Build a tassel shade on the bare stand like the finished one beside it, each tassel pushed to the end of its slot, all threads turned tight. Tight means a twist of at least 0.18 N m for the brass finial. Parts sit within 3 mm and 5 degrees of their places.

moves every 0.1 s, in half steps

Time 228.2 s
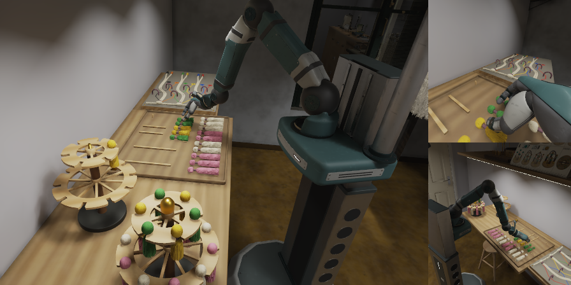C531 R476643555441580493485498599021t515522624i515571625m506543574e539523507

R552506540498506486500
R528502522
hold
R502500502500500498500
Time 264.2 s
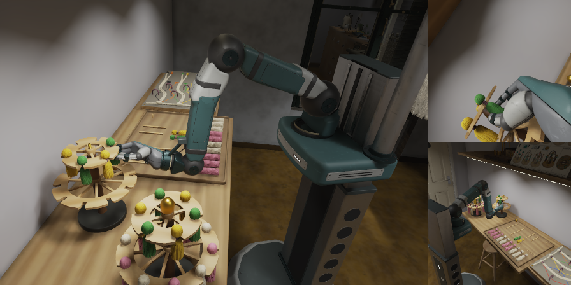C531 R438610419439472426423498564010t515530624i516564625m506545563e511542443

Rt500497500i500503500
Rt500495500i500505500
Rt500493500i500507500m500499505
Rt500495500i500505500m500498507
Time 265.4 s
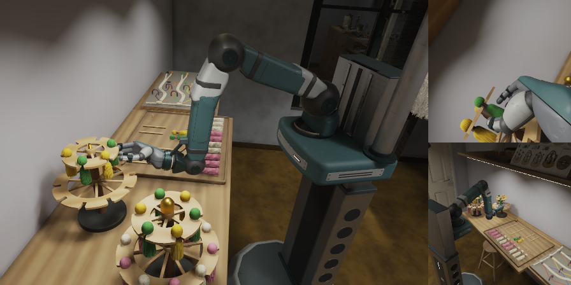C531 R439611421438473426424499565021t515522624i516572625m506544574e511542444

R518520560506512494500
R502524578510516488500
R484526592516520480500
R476526600518522476500
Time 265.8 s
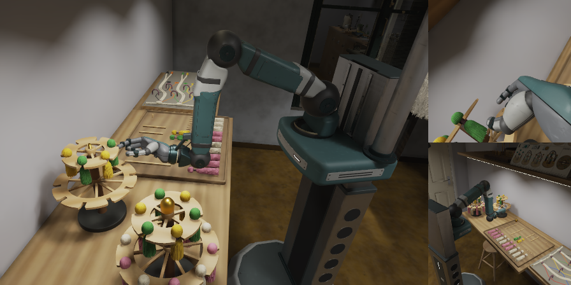C531 R440616437428484432431500573021t515522624i516572625m506544574e510541452

R476526604520522474500
R480526604518522472500
R486526606518520472500
R496526608516520472500
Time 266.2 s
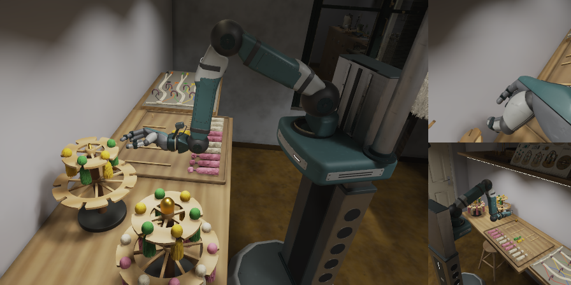C531 R435623458418506443443502582021t515522624i516572625m506544574e512536463

R502526610516520470500
R508528608514518470500
R514526608512518470500
R522526606510516468500
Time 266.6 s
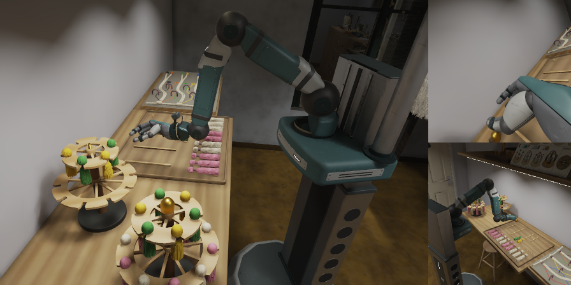C531 R436629480415529456455504589021t515522624i516572625m506544574e516531474

R528524606510516468500
R536524604510514468500
R542524602508514468500
R548522598506514468500
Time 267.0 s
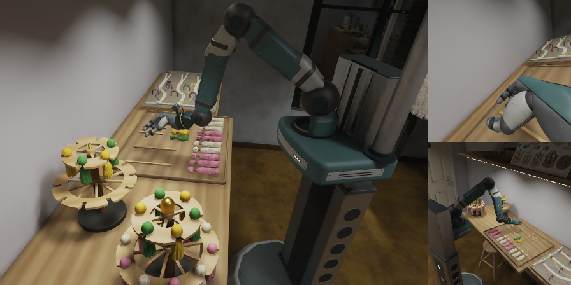C531 R443635501420550467465507594021t515522624i516572625m506544574e522526483

R554520596504512468500
R562520592502512468500
R568518590500512468500
R572516586500510468500
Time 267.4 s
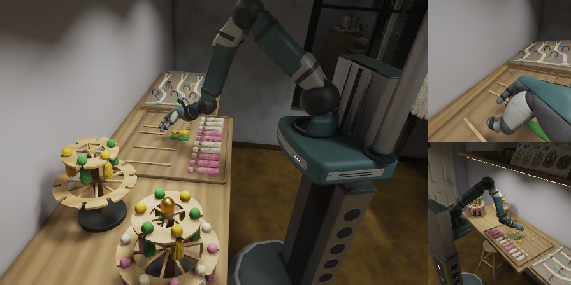C531 R456640520431567474476512596021t515522624i516572625m506544574e530522491

R576514580498508466500
R584512576496508466500
R586510570494508470500
R574506554494506476500
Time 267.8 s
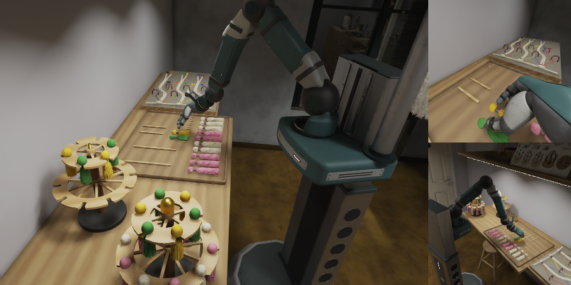C531 R473643535446581476485519597021t515522624i516572625m506544574e538518498

R554504538494504482500
R530502522496502490500
hold
hold
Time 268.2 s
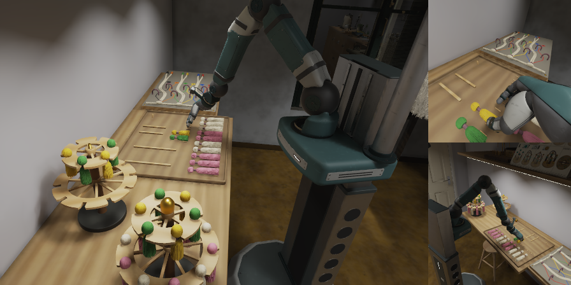C531 R480644540453584475489523597021t515522624i516572625m506544574e541516500

hold
R496512498500498500500
R492524496
R486534492500496500500
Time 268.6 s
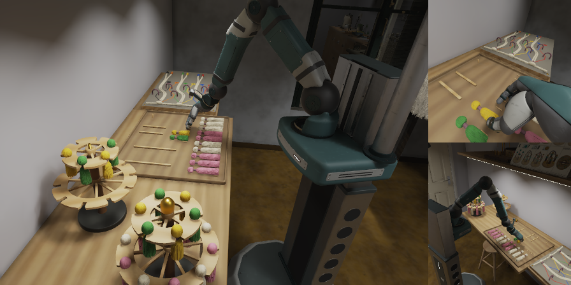C531 R479647540453585474488523597021t515522624i516572625m506544574e540518500

R482538490500496500500
R484536490500496500500
R488528494
R492520494500498500500
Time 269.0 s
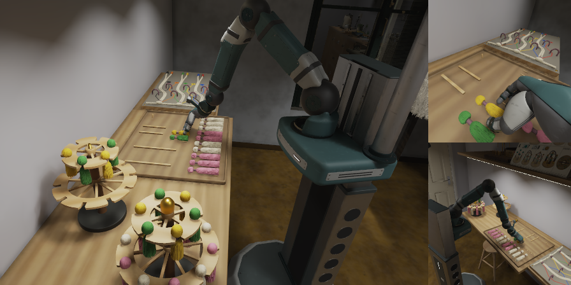C531 R476654538454585473486523596021t515522624i516572625m506544574e535524502

R494512496
hold
Ri499500500
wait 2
Rt500504500i500497500
hold
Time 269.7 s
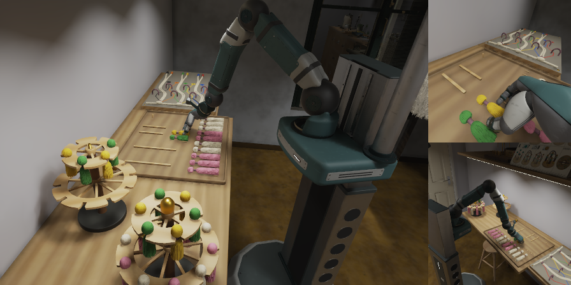C531 R475655538454585473485523596019t515523624i515570625m506544574e534525503

hold
Rt500503500i500497500
hold
Rt500503500i500497500
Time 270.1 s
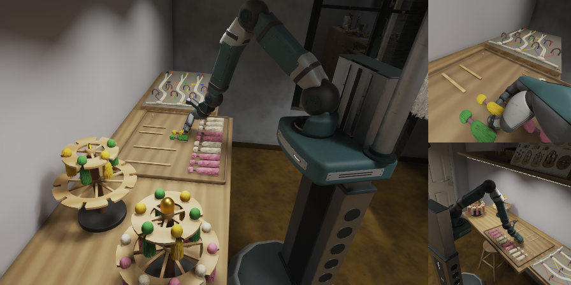C531 R476655538454585473485523596013t515527624i516567625m506544574e534525503

Ri500497500
Rt500503500
Rt500499500i500501500
Rt500504499i500497499m500500499
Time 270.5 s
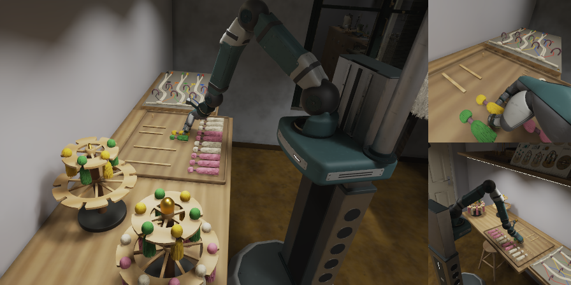C531 R476655538454585473485523596011t516528624i516565625m506544574e534525503

Rt501508498i501492498m500500497
Rt501512497i501488497
Rt500506498i501493498m500500497
Rt500504499i500497499m500500497
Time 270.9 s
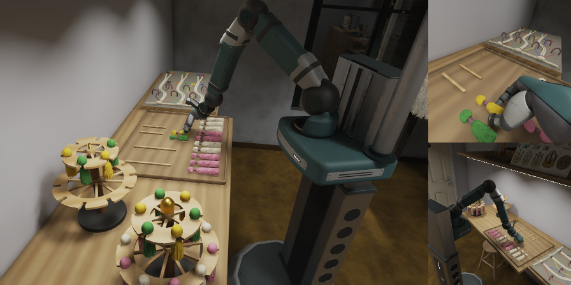C531 R476655538454585473485523596009t516530624i516563625m506544571e534525503

Rm500500497
Rm500500497
Rm500500497
R500494500t501507499i501493499m500500497
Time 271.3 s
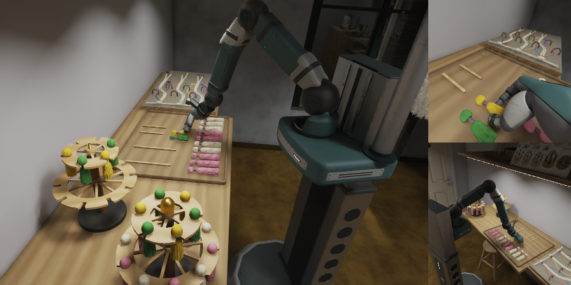C531 R475655538454585473485523596010t515529624i516564625m507544567e534525503

R498482500t500509498i501492498m500500497
R486468494502498504500i501491498
R466456486506498512500t500510498i501490498m500501498
R440458474508496522500t501509498m500501498
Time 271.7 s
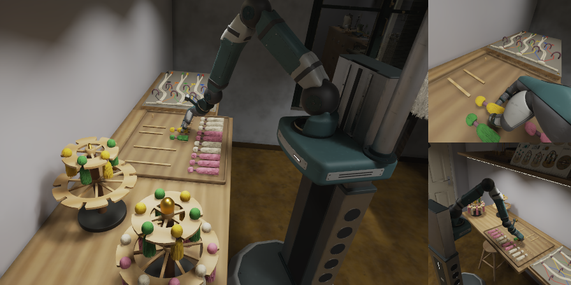C531 R472649537451583474484521596009t515530624i515564625m507544564e535521500

R418470458510494530500t502510498
R408478446510490534500t502511497i502488496
R408480438510490536500t502514496i502486495
R412476432508490538500t502516495i502484494
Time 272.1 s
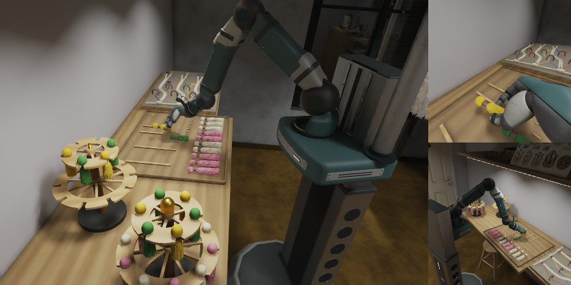C531 R454643527435572476475509596009t515530624i516563625m507545563e529524494

R418474426506490540500t503519494i503482494
R424470420504488540500t503521493i504480493
R430468414502488540500t503523492i504478492
R438468410500486538500i503478491
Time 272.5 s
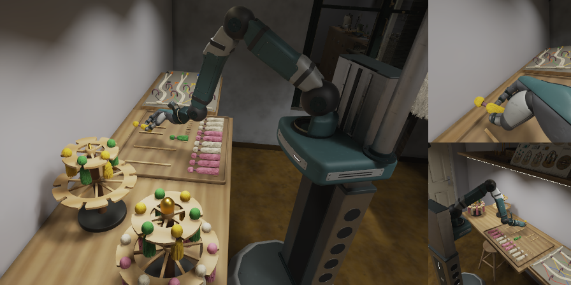C531 R438636511420553472466498594008t515531624i517562625m507545563e521530487

R446466406498486538500t503524492i502477491
R452464404496484540500
R460464400496484540500
R468464398494482538500
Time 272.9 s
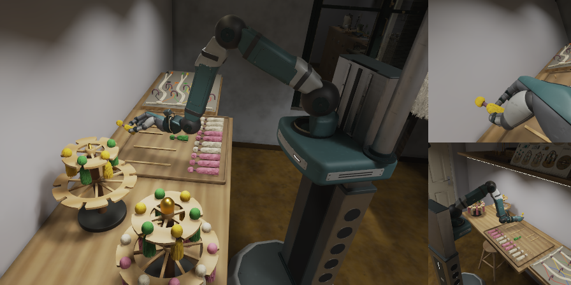C531 R427628491412529462458489590007t515531624i515563625m507545563e515536479

R476464396492482538500
R484464394490482538500
R492464394490480538500
R502464392490480538500
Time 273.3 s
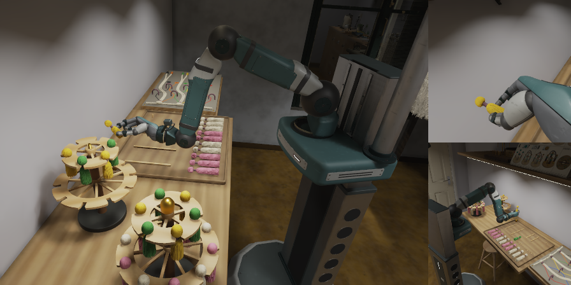C531 R424619470413503450450482585007t515531624i515563625m507545563e510542469

R510464392488478536500
R516466392486478534500
R520470392486476534500
R518478402488478526500
